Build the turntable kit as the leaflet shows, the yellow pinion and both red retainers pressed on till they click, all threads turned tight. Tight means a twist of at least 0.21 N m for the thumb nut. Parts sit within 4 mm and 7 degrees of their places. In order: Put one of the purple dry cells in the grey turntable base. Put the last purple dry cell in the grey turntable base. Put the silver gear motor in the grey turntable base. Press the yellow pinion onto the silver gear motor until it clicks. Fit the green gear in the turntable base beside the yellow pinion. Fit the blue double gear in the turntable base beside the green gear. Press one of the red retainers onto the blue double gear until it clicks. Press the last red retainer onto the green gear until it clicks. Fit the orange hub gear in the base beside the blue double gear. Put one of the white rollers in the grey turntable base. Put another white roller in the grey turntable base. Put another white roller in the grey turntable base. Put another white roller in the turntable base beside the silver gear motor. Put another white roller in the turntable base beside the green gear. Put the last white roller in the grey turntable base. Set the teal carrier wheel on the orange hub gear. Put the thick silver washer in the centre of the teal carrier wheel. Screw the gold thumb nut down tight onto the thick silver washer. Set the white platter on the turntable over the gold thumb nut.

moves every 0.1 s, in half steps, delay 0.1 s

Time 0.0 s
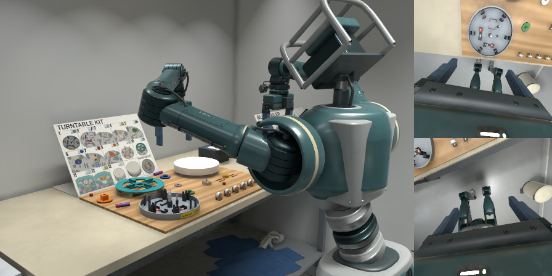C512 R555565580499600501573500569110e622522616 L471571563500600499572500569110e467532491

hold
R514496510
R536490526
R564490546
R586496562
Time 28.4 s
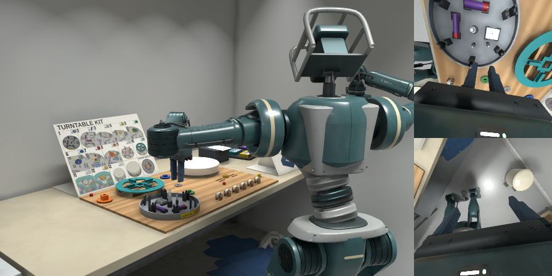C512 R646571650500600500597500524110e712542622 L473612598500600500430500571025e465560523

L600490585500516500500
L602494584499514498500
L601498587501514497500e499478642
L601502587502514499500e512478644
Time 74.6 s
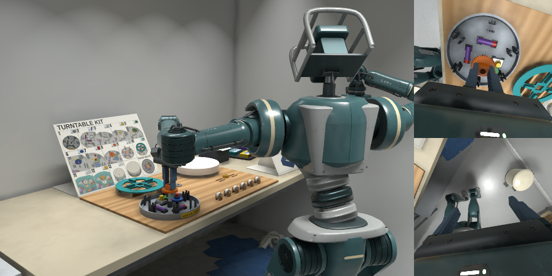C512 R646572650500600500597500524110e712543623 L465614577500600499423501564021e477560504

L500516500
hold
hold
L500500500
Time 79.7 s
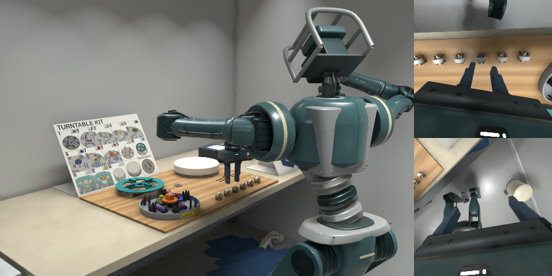C512 R618572660500600500586500550110e687543655 L518622617499600500422499438035e466559561

B499500564
B499499554
B499499542
B500500528
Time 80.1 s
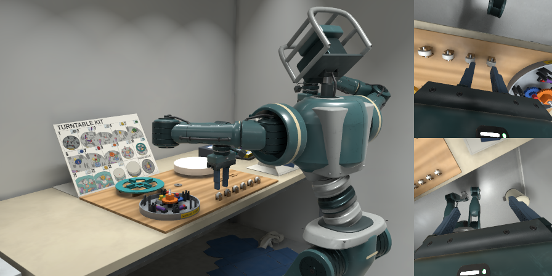C512 R599571662500600500576500565110e669543669 L509622602499600500434499425035e467559539

B500500513
hold
hold
hold
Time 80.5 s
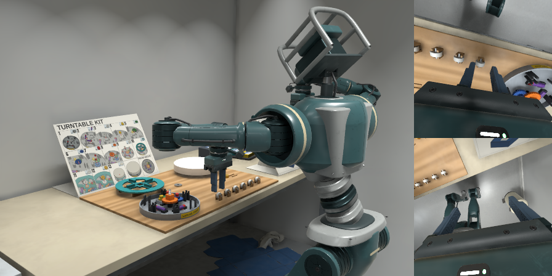C512 R595572662500600500573500568110e667543670 L507622598500600499437499422035e468559536

hold
L502500506
L505502509500502500500
L504512507
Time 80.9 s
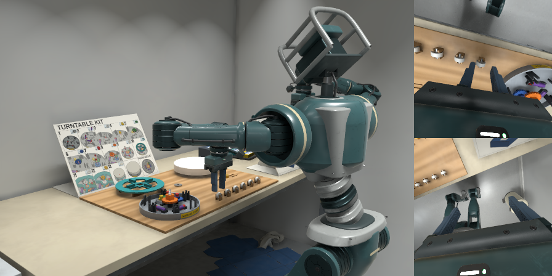C512 R596572662500600500574500568110e667543670 L507622599499600499437499423035e468559537

L501524502
L500530500
L500530500
L500522500
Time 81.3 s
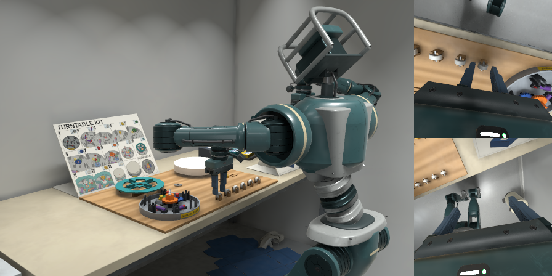C512 R596572662500600500574500568110e667543670 L508627600499600499436499423035e468562538

L500514500
hold
hold
L500500500500500500465
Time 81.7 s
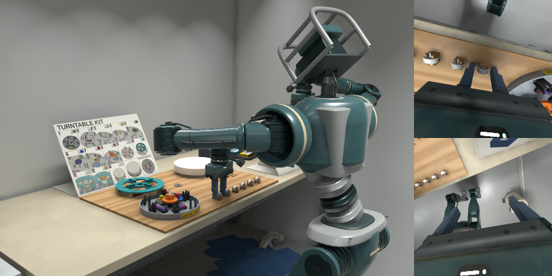C512 R596572662500600500574500568110e667543670 L508630600499600499436499423035e468563538

hold
hold
hold
hold
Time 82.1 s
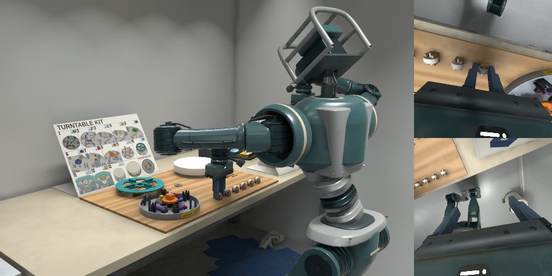C512 R596572662500600500574500568110e667543670 L508630600499600499436499423023e468563538

hold
L500476500
L499454498
L490446489500492500500
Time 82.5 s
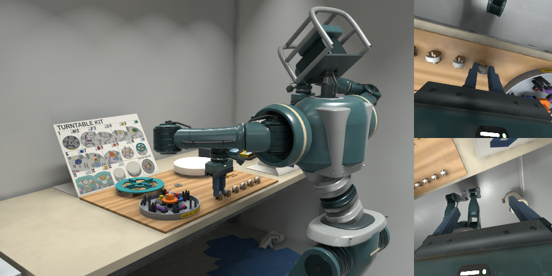C512 R596572662500600500574500568110e667543670 L508627600499600499436499423022e468562538

L476452472499484498500
L451466449499470498500
L434482427500456500500
L424494416500450500500e506494380
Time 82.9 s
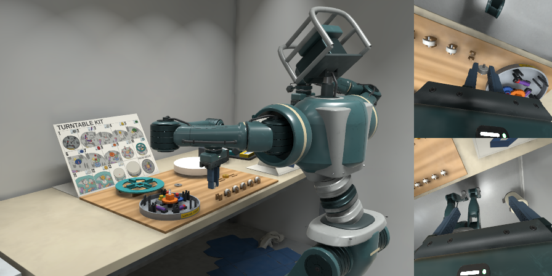C512 R596572662500600500574500568110e667543670 L499618589500600500454500411022e467558522

L424500418498452501500e515496387
L440508434498462501500e517500412
L459512453499474503500
L477508476499486503500
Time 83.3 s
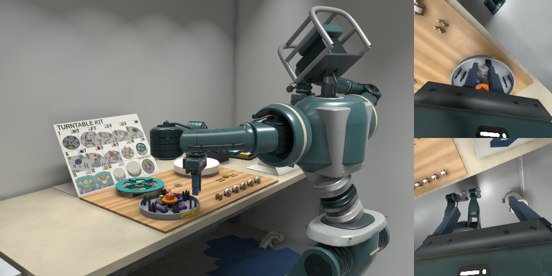C512 R596572662500600500574500568110e667543670 L486619575500600499481499402022e471557502

L493504492500496500500
hold
L501500502
hold
hold
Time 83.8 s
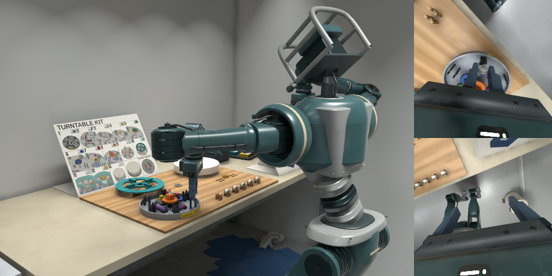C512 R596572662500600500574500568110e667543670 L485619574500600499483499401022e472558501

L501500502
L499500504
hold
hold
hold
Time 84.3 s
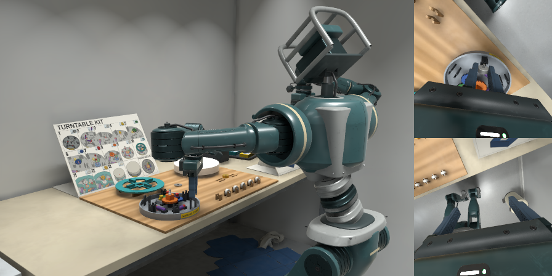C512 R596572662500600500573500568110e667543670 L485619574500600499483499401022e471558501

L499502498
L499506496
L499512496
L499514498
hold
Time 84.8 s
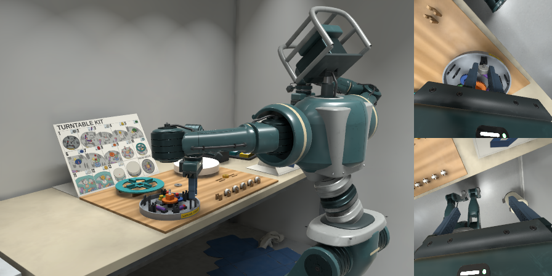C512 R596572662500600500573500568110e667543670 L485621574500600499483499401022e471558501

hold
hold
L500510500
L500518500
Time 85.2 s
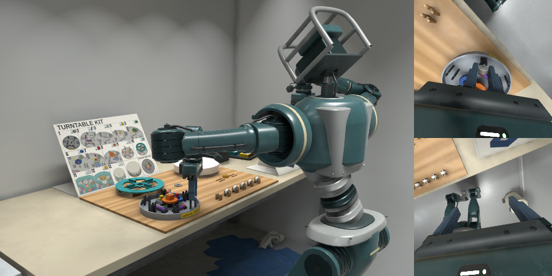C512 R596572662500600500574500568110e667543670 L485622574500600499483499401022e471558501

L500518500
L500510500
hold
L502502499500500500510
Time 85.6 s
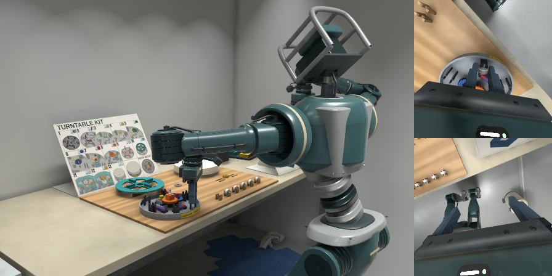C512 R596572662500600500574500568110e667543670 L485625574500600499483499401022e471559501

L500502500500500500507
L500500500
hold
L500496500
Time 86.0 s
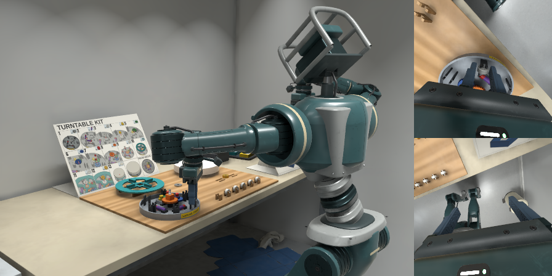C512 R596572662500600500574500568110e667543670 L485625574500600499483499401029e471559501

L500476500
L503456503
L514450516500506500500
L530456532500514500506
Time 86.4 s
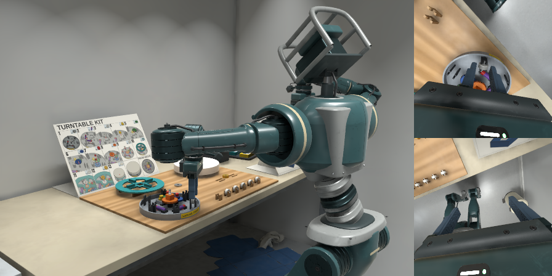C512 R596571662500600500574500568110e667543670 L486619574500600500483500402029e471558501

L551472559500524500500e482486580
L571490580500532500500e481488614
L580502587500536500500e487496626
L580512589499536498500e499504629
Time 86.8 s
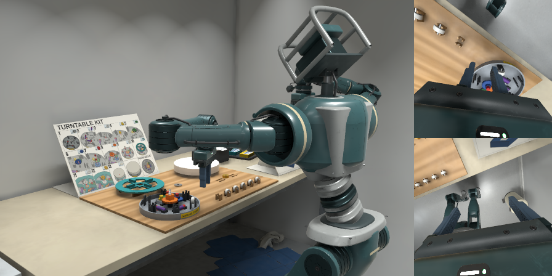C512 R596571662500600500574500568110e667542670 L497614588499600499464499407035e468555516

L578522588500536500500e511506629
L573530581500534500500
L556534561500528500500
L537538540502520499500
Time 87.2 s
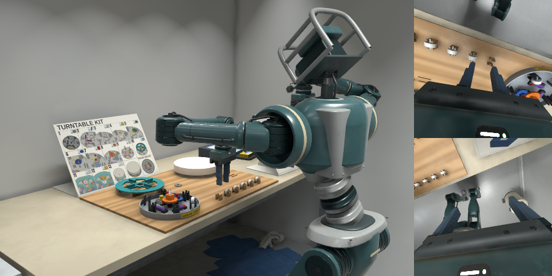C512 R596572662500600500573500568110e667543670 L513619606499600498441498419035e469557544

L517526520
hold
L500500500
L499500498500500500500
L499502498
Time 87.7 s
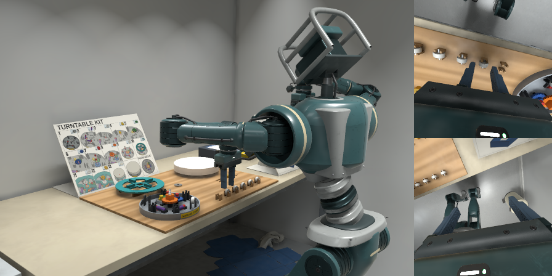C512 R596572662500600500573500568110e667543670 L516623610499600499436499423035e471560552

L499510498
L501520497
L499526498
L500526500
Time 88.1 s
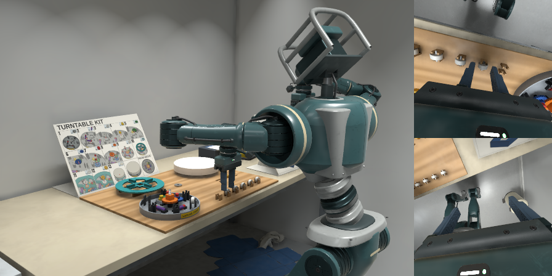C512 R596572662500600500574500568110e667543670 L516627610499600499436499423035e471562551

L500518500
L500512500
L500506500
hold
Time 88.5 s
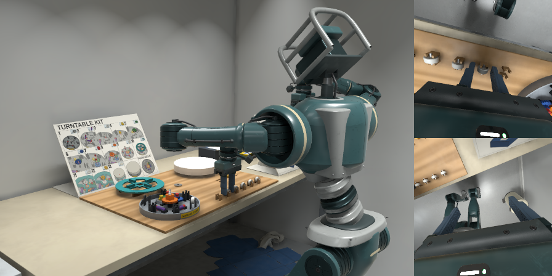C512 R596572662500600500574500568110e667543670 L516630610499600499436499423035e471563552

hold
L500500500500500500465
hold
hold
hold
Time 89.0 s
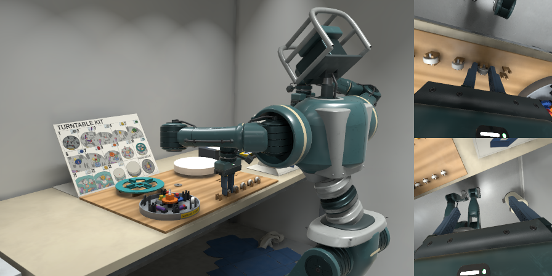C512 R596572662500600500574500568110e667543670 L516630610499600499436499423023e472563552

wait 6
L499500498
hold
hold
hold
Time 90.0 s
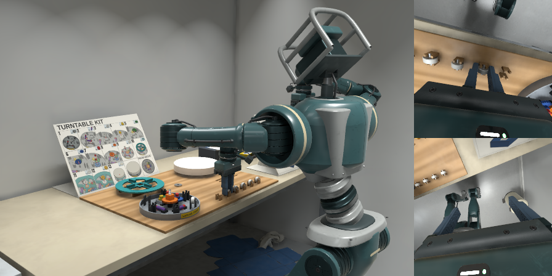C512 R596572662500600500574500568110e667543670 L516630610499600499436499423022e471563551

L499476498
L496452493500502500500
L473440471500510500500
L449444443499520498500
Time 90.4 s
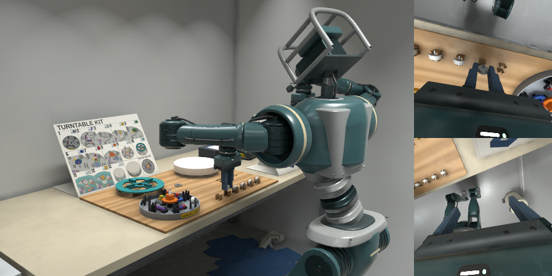C512 R596572662500600500574500568110e667543670 L514622607499600499434499425022e470559547

L432458422499524498500e477476387
L423474414500526500500e486482376
L420484411500526500500e497492370
L419492409498526501500e509496368
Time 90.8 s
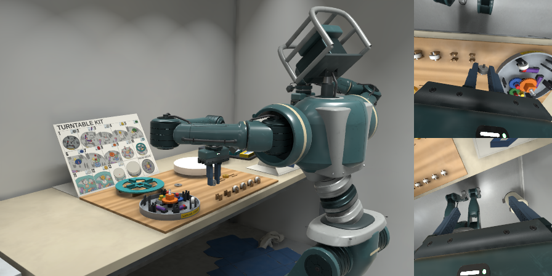C512 R596572662500600500574500568110e667543670 L499615589501600500421500439022e467556521

L419498409498526501500
L419502409498526501500
L420506411500526500500
L423514414500526500500
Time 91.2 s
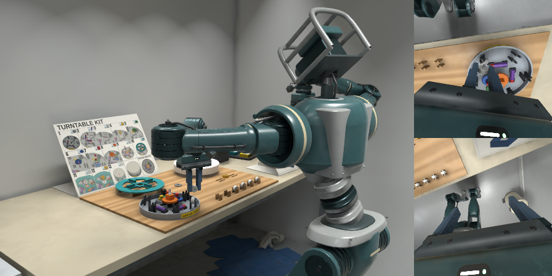C512 R596571662500600500573500568110e667543670 L484615571501600499412500453022e471556501

L439520432499520503500
L456524451499514503500
L477516476498508501500
L493506492500504500500
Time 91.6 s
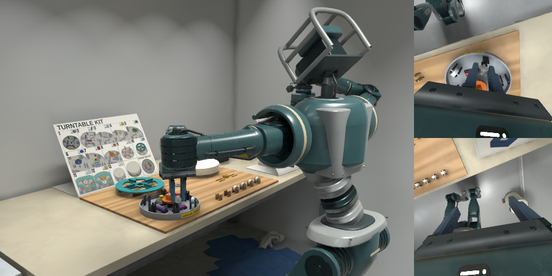C512 R596572662500600500574500568110e667543670 L473619558501600499406500465022e479558484

L500500500
hold
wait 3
L501500502
hold
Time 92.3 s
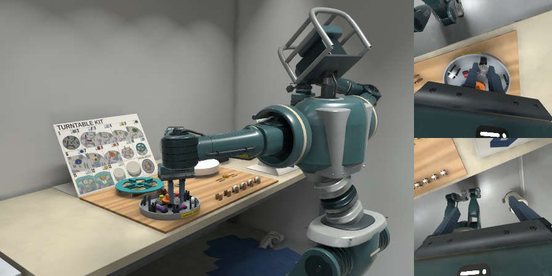C512 R596572662500600500574500568110e667543670 L472619557501600499406500466022e480558484

hold
hold
L499502503
L499506503
L498512501
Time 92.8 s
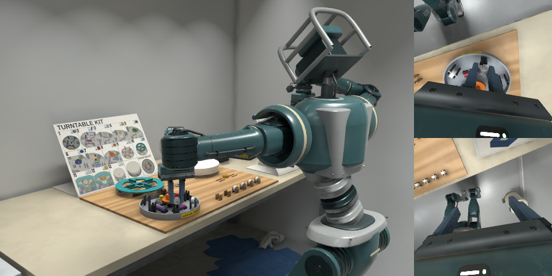C512 R596572662500600500574500568110e667543670 L472620558500600499406500466022e480558484

L500514500
hold
hold
L500500500
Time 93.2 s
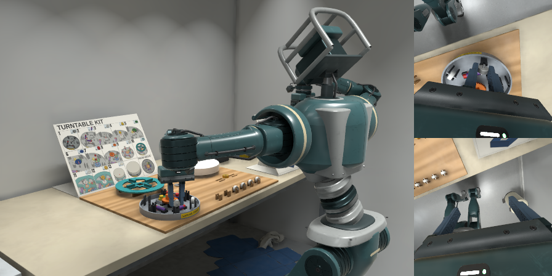C512 R596572662500600500574500568110e667543670 L472622558500600499406500466022e479559484

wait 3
L500510500
L500518500
L500516500
L500510500
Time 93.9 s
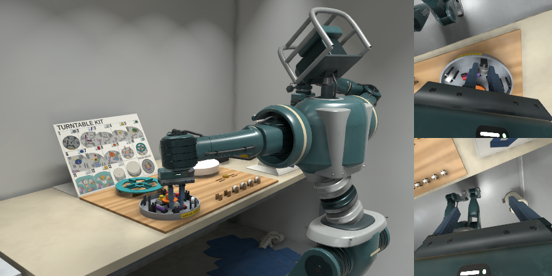C512 R596572662500600500574500568110e667543670 L472624558500600499406500466022e479559484

L500506500
L500502500500500500510
L500500500500500500507
hold
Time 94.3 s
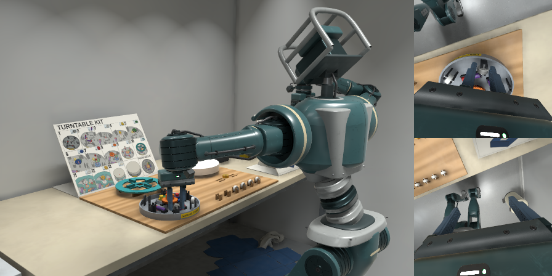C512 R596572662500600500574500568110e667543670 L472625558500600499406500466030e479559485

L500500500
L500496500
L501474502500498500500
L506450506500496500506
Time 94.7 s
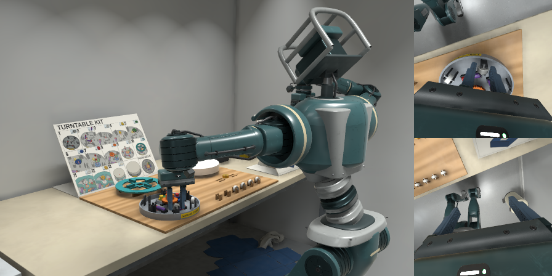C512 R596572662500600500574500568110e667543670 L472623558500600499406500465029e479559484

L527438531500492500500
L551438559500486500500e472480556
L569452580500480500500e459478587
L580470589500478500500e458482609
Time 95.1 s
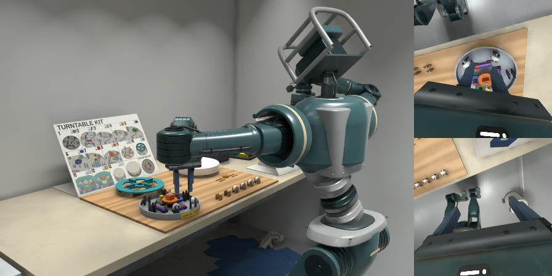C512 R596571662500600500574500568110e667543670 L481610569500600499410500456035e474555495

L583484592500478500500e465482621
L584492594499478498500
L582500595500476500500
L584506594502476499500
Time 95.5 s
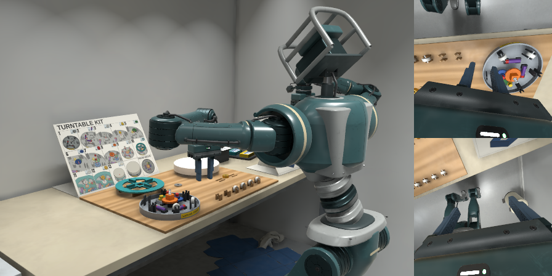C512 R596572662500600500574500568110e667543670 L499608590499600499419499442035e467552523

L584516594502478499500
L582524595502478499500
L579538592500478500500e533510626
L574550583500480500500
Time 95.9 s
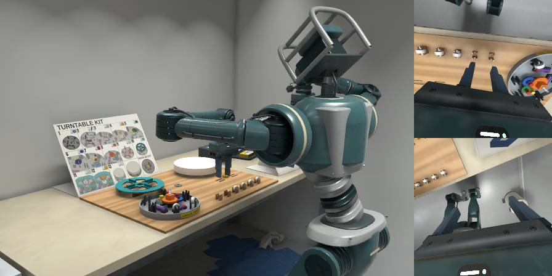C512 R596572662500600500574500568110e667543670 L514612608499600499428499431035e469553544

L554552562502484499500
L534550539502488499500
L514532516
L504512505
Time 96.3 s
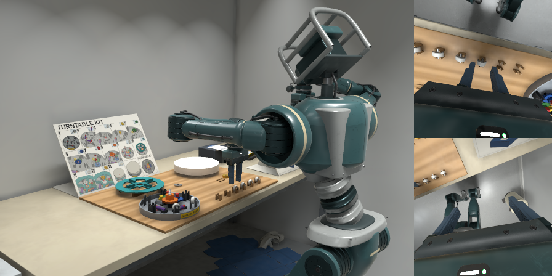C512 R596571662500600500573500568110e667543670 L524623620499600499436499423035e477559564

hold
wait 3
L497500499
hold
L499500498
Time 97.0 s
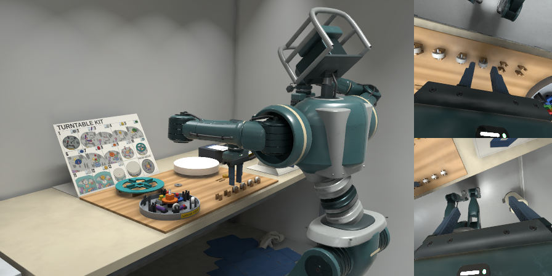C512 R596572662500600500574500568110e667543670 L524623620499600499436499423035e477559564

hold
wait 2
L500510500
L503520501
L503526501
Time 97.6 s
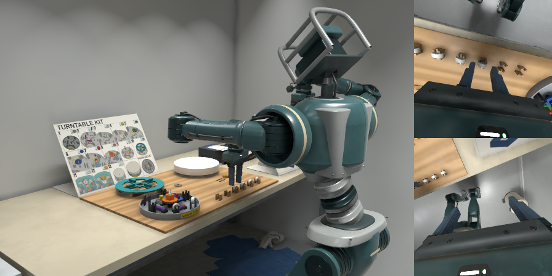C512 R596572662500600500574500568110e667543670 L524624620499600499436499423035e477559563

L500524500
L500518500
L500512500
hold
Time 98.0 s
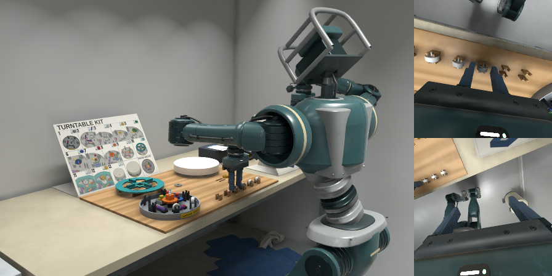C512 R596572662500600500574500568110e667543670 L524629620499600499436499423035e477562564

L500502500
L500500500500500500465
hold
hold
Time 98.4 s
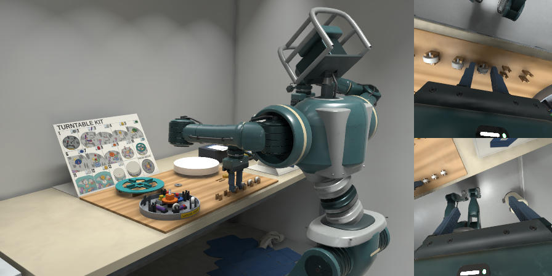C512 R596572662500600500574500568110e667543670 L524630620499600499436499423029e477562564

hold
hold
hold
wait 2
L500476500
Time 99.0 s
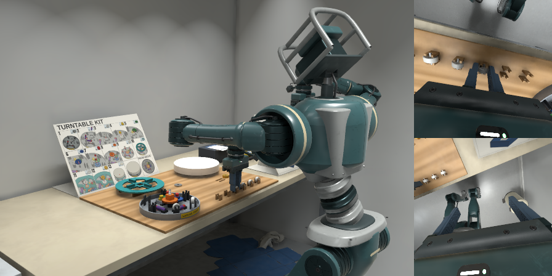C512 R596572662500600500574500568110e667543670 L524630620499600499436499423022e477562564

L494448496500504500500
L473430477500522500500
L446426459500540500500
L424438443499550498500
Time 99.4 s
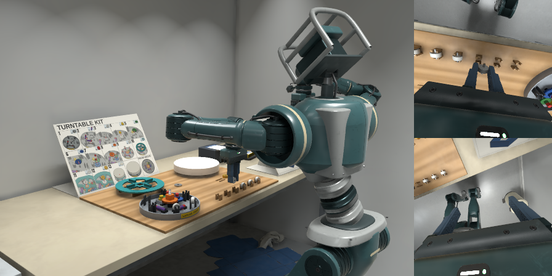C512 R596572662500600500574500568110e667543670 L519616615499600500425499434022e473555556

L412454432500554500500
L406468426500558500500
L403478425498558501500e483488386
L401486423498558501500
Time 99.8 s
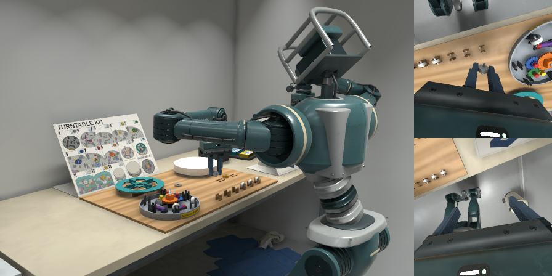C512 R596572662500600500573500568110e667543670 L499609600500600500405500470022e468552532

L401492423500558500500
L401498423500560500500
L401504423499560503500
L401510423499558503500e520504413
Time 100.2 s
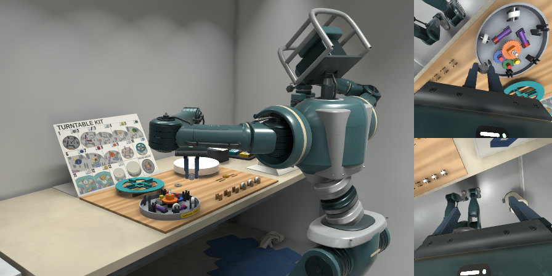C512 R596571662500600500573500568110e667544670 L481608585501600500400501508022e468554513

L401516425500558500500
L404526427500558500500
L410538431498554501500
L430542447499544503500
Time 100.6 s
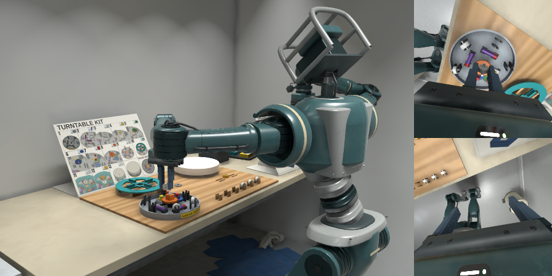C512 R596572662500600500574500568110e667543670 L461612568501600499412501547022e473556496

L453540465501532502500
L477524482501518502500
hold
hold
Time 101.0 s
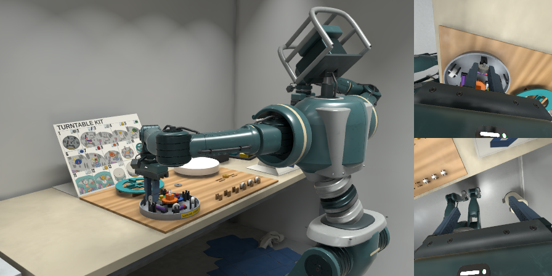C512 R596572662500600500574500568110e667543670 L452619561500600499423500564022e476558491

hold
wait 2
L501502502
hold
hold
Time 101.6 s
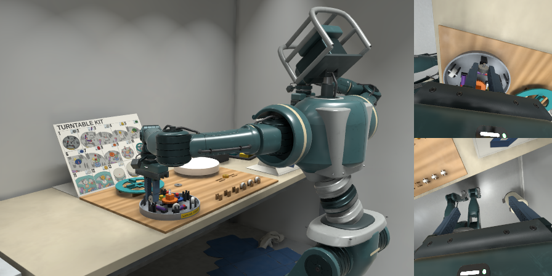C512 R596572662500600500574500568110e667543670 L452619562500600499423500564022e476558491

hold
L503502501
L503506501
L501512502500502500500
L500514500
hold
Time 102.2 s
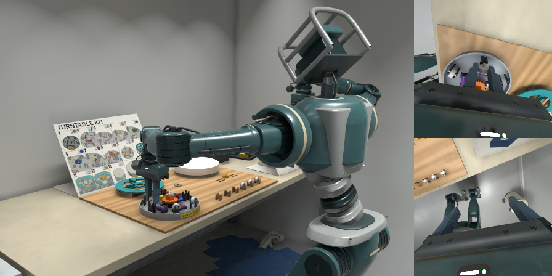C512 R596572662500600500573500568110e667543670 L452621562500600499423500564022e476558491

L500502500
hold
hold
L500510500
L500518500
